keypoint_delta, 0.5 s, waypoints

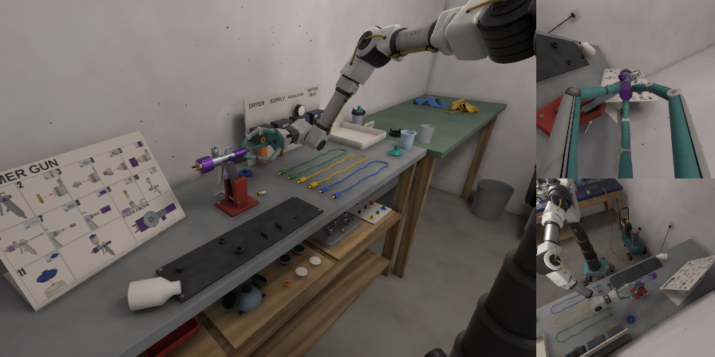R -87 346 853, -73 0 -68, -58 -54 61, 24, tips 0 -18 198, 16 10 198, -15 9 199. Base. Camera 530, -1 46 89, 100 2 0

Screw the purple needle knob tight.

R500499500470517533531487468t500500500i499500500m503500499 B500500500
